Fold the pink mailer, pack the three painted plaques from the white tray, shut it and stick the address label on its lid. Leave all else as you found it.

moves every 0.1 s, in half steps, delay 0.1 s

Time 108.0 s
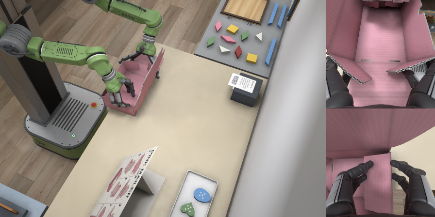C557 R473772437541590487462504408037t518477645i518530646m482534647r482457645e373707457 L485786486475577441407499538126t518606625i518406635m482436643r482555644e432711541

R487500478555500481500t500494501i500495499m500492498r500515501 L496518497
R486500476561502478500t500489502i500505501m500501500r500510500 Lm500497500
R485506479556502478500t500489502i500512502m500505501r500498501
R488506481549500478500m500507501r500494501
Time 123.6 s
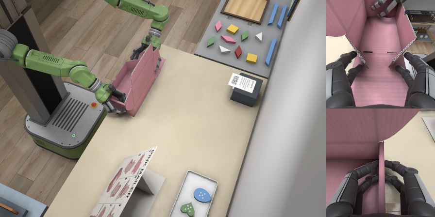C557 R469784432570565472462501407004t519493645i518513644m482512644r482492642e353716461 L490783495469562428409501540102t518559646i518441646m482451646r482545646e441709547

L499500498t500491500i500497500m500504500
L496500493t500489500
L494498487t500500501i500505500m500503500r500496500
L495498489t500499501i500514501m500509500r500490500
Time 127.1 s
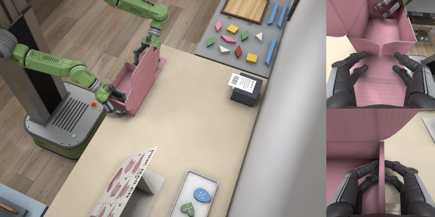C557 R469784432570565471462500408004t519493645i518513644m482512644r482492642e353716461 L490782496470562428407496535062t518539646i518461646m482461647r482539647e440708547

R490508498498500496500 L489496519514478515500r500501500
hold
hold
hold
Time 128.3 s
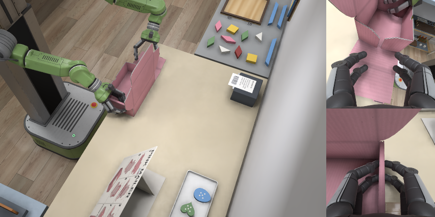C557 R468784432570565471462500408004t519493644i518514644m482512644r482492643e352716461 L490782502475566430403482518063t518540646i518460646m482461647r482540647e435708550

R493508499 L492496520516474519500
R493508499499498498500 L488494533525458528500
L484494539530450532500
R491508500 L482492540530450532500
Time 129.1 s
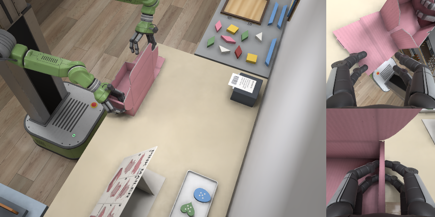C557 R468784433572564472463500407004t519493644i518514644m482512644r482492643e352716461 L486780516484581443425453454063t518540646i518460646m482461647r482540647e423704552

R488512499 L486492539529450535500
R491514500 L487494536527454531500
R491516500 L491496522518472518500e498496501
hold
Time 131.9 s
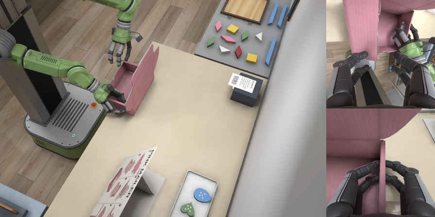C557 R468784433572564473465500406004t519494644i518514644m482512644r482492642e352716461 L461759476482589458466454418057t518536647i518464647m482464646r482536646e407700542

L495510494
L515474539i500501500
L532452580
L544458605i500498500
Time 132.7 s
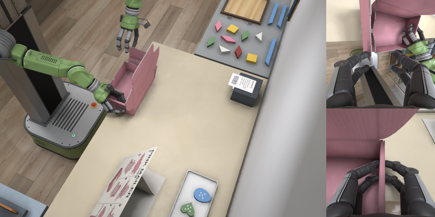C557 R468784433572564473464500407004t519494644i518514644m482512644r482492642e352716461 L472753499482588456466453419055t518536647i518466647m482464646r482536646e409697547

L584530587493488481500
L583550575489484474500i500499500
L575570561486482471500
L564586530480480470500
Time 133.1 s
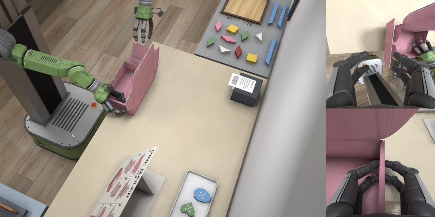C557 R468784433572564473464500407004t519494644i518514644m482512644r482492642e352716461 L492762520498586448466451420056t518536647i518464646m482464646r482536646e417704552

L549590495478478471500
L521560458474484484500
L494520429470492502500
L476494418467498510500
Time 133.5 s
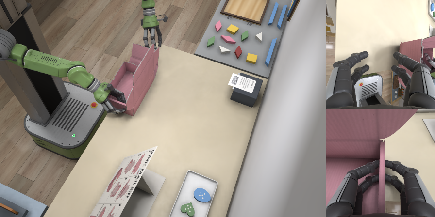C557 R468784433571564473464500407004t519494644i518514644m482513644r482492642e352716461 L501776517515575436468442425056t518536647i518464646m482464646r482536646e417711553

L468480418468500512500
L464480420470500511500
L463484418473500509500
L462492416481500507500
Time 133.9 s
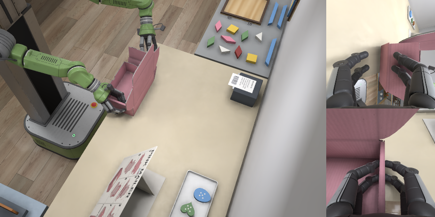C557 R468784433571564473464500407004t519494644i518514644m482512644r482492642e352716461 L495773499510560420475424440056t518536647i518464646m482464646r482535646e416712551

L466498419495500503500
L479500441516500492500r500502500
L493498468532500484500r500502501
L500496487523500488500
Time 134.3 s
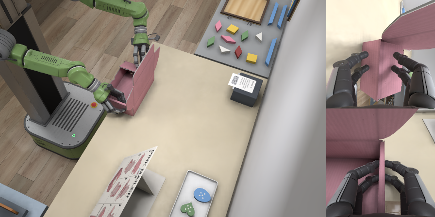C557 R468784433571564472464500407004t519494644i518514644m482513644r482492642e352716461 L489772483509558419475423442056t518536647i518464646m482464646r482535646e411713548

L500500496509498496500r500501501
hold
hold
L500500491521504492500t500497500i500503500m500503500r500497500
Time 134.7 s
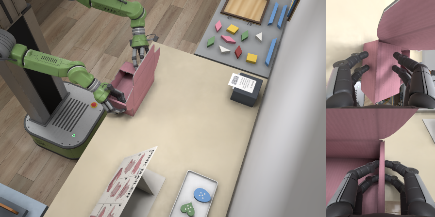C557 R468784433571564472464500407004t519494644i518514644m482513644r482492642e352716461 L489772482513566426472431434056t518536647i518464646m482464646r482537647e409712547

L499500485539506485500
L496500484540504482500t500494499i500509499m500508499r500490499
L496502488530500485500t500489497i500515497m500515497r500484497
L497510495518500491500t500487497i500517496m500518496r500481496
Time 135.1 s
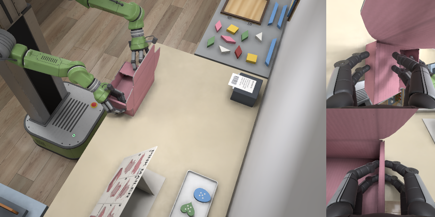C557 R468784433571564472464500407004t519494644i518514644m482513644r482492642e352716461 L489773480517578441465449422049t518533647i518468646m482467646r482535647e408710545

Ri501489496m501488495r501509495 L499518498t500503501i500496501m500497501r500500501
L500522500498500501500m500494502r500506502
L497522499493500504500t500508502i500488503m500492503r500509502
L500518500491500504500i500495501m500496501r500505500
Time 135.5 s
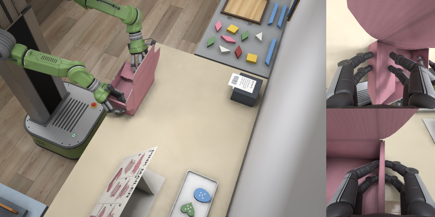C557 R468784433571564472464500407004t519494644i518514644m482513644r482492642e352716461 L489776480520582446463455419044t518531647i518471646m482469647r482531647e408710544

L499514503493498504500m500499500r500502500
L499508503m500501499
L498504501498500501500r500499500
Lr500497500
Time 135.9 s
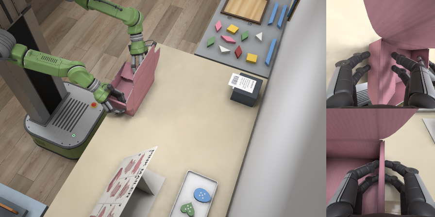C557 R468784433571565472464500407004t519494644i518514644m482513644r482492642e352716461 L489778480518580442465451421047t518532647i518468647m482467647r482536647e408711545

hold
L499502498504500498500t500497500i500503500m500503500r500499500
L499510498514500493500t500495500i500505500m500505500r500499500
L498516496529500486500t500495500i500505500r500499500
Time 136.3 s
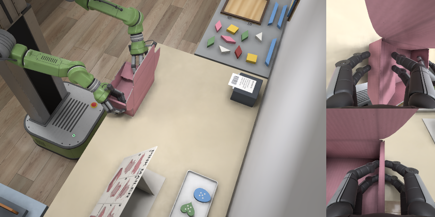C557 R468784433571565472464500407004t519494644i518514644m482513644r482492642e352716461 L489778480518580442465451421047t518531647i518469647m482468646r482536647e409711545

L496516493542500481500t500496500i500505500m500505500r500499500
L496514491552500478500t500496499i500505499m500504499r500493499
L495510489554500475500t500494498i500507497m500507498r500490498
L495508489554500475500i500506498r500491499
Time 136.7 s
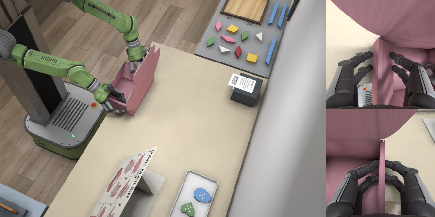C557 R468784433571565472464500407004t519494644i518514644m482513644r482492642e352716461 L489782479529590467460480411036t518527647i518475647m482474646r482536646e408710541

L496508491547500478500t500494499i500506499m500507499r500491499
L496506493537500484500i500507499m500507499r500493500
L497502495520500490500t500496499i500509498m500507498r500493499
Lt500505502i500498501m500496502r500498502
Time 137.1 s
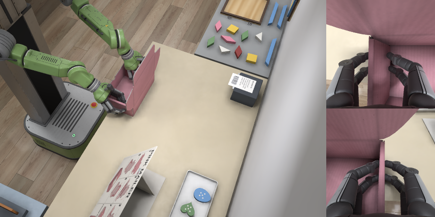C557 R468784433571565472464500407004t519494644i518514644m482513644r482492642e352716461 L489784479544590498460518410027t518520645i518477646m482479645r482527645e409709533

Lt500506502m500495502
Li500498501m500494502
Rt499510495i501489496m501487495r501509496 Lm500498500
R500500500500500500500
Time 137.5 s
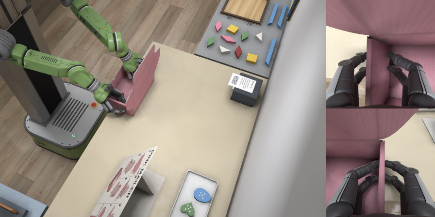C557 R468784433571565472464500407004t519494644i518514644m482513644r482492642e352716461 L489783478545589500460521411035t518524647i518474647m482475647r482526647e409709533

Lm500501499r500498500
hold
L498498501i500502499
hold
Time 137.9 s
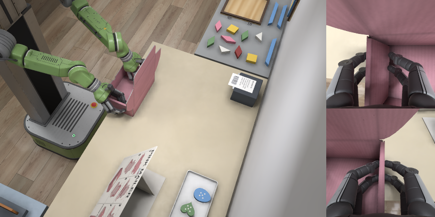C557 R468784432570566472463500407004t518493644i518514644m482512644r482492642e352716461 L489784478545589500460520411036t518525647i518473647m482475646r482525647e409709533

Li500503499
R496504500
R494510501500498496500 L501502502
R494512501500498496500 Li500504499r500498499
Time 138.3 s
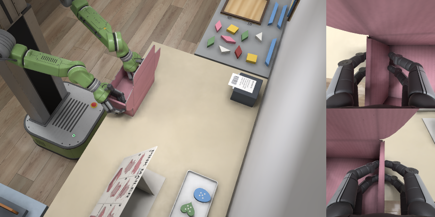C557 R468784433571564473464500407004t518493644i518514644m482512644r482492642e351716461 L489784478545589500460520411035t518525647i518474647m482475646r482525647e409709533

hold
hold
hold
R494512501 L499500503t500499500i500502500
L500500504t500495500i500501500m500504500r500499500
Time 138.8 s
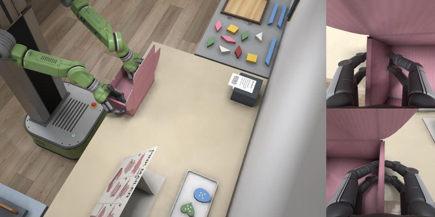C557 R468784433571565473464500407004t518493644i518514644m482512644r482492642e352716461 L489784478545589500460520411034t518525647i518474647m482475646r482525647e410709533

L502500504i500499500r500499500
L502500504t500495500i500499500m500504500r500499500
L503498505t500495500m500504500r500499500
L501498506t500495500m500504500r500499500
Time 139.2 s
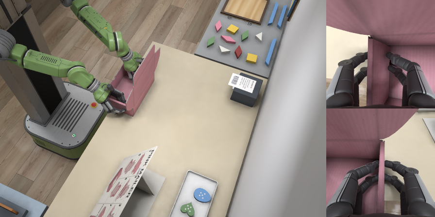C557 R468784433571565473464500407004t518493644i518514644m482512644r482492642e352716461 L489784479545589500460520411029t518519647i518474647m482479646r482527647e409709533

Lt500497500m500504500
R494512501 L501500502t500500499m500504500
Lt500498499i500501500m500501500
Lt500492497i500509497m500508497r500490497
L501500502498500501500t500486495i500517495m500515494r500481494
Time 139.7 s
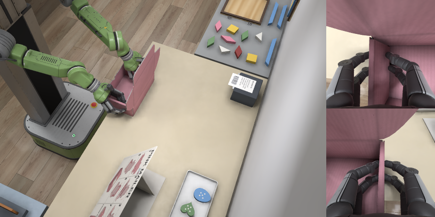C557 R468784433571565473464500407004t518493644i518514644m482512644r482492642e352716461 L490784480545589500460521411028t518518647i518474647m482482647r482527647e409709533

L501500506487500506500t500483494i500521493m500521491r500477492
L503498510472500512500t500486494i500517494m500521491r500481493
R494512501498500496500 L504496512463500516500r500483494
L506496513460500518500t500487494i500513495r500488496
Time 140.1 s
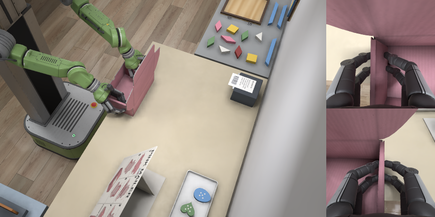C557 R468784433571565473465500406004t518493644i518514644m482512644r482492642e352716461 L490784480541591491459509409014t518513646i518482644m482485645r482518645e408709536

L506496513459500516500i500509497r500492497
L505498511462498510500t500487494i500505499m500515494r500494498
L502500508473496496500t500486494i500503500m500515494r500491497
L498498505487492479500
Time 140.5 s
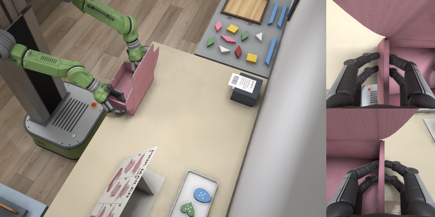C557 R468784433572564473465500406004t518493644i518514644m482512644r482492642e351716461 L490783482530589464459478411005t518512646i518491642m482489643r482511642e407710542

L495500503501490466500i500501500m500514495
L493502499507492456500t501483492
L491506500509494455500
L491510500506496459500
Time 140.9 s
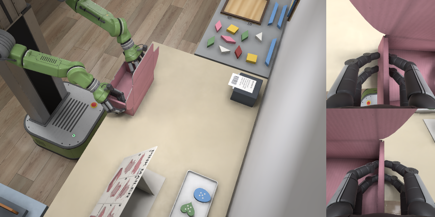C557 R468784433572564473465500406004t518493644i518514644m482512644r482492642e351716461 L490783483550579465459486410005t518512646i518491642m482490643r482511643e398713547

L493516499503496467500
L491518500501498475500i500504499m500513496r500491496
L492520502
L495522503500500496500t500488494i500507497m500514495
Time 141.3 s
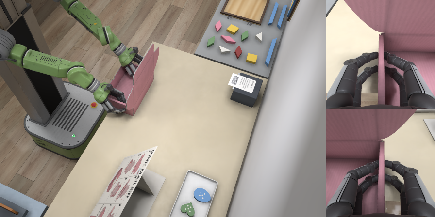C557 R468784433572564473465500406004t518493644i518514644m482512644r482492642e352716461 L490784482569565468459499409005t519509645i518488644m482490644r482510642e393717551

L495526503
L496528504i500511495m500516493
L496530504
hold
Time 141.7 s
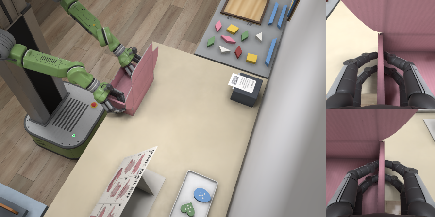C557 R467784433572564473465500406004t518493644i518514644m482512644r482492642e352716461 L490784482569565468458500409005t519509645i518488643m482489644r482509642e393718550

hold
R496506497 L496510504
R497498499 L496496506
R503498510 L502494517
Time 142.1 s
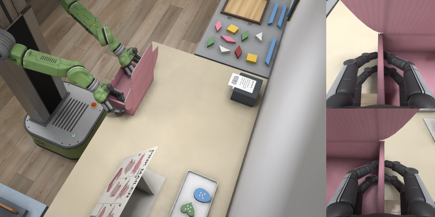C557 R467784433572565473465500406004t518493644i518514644m482512644r482492642e351716461 L489784482568566468458500409005t519509645i518488643m482489644r482509642e393717550

R508498525 L510494529
R513498538 L516496541498498496500
R517500547 L518498549
R518500545 L518498549
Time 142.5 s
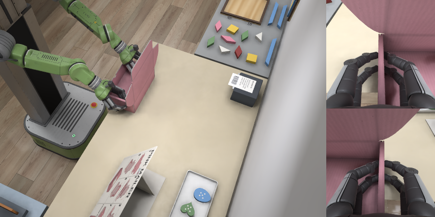C557 R469783438572564473465500406004t518493644i518513644m482512644r482491642e352717461 L491784487569565468458500409005t519509645i518489643m482490644r482510642e391717552

R514500536 L515500539
R505502520 L509500522i500509496m500514494r500491496
Rt500512494i500491497m500489496
R497500499
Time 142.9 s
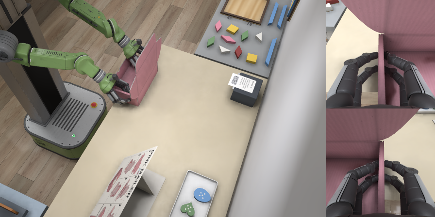C557 R473783446573563473465500406004t518493644i518513644m482512644r482491642e354718461 L495784495570564468458500409005t519509645i518489643m482490644r482510642e389716553

hold
L498500501
B506504500
B517511500
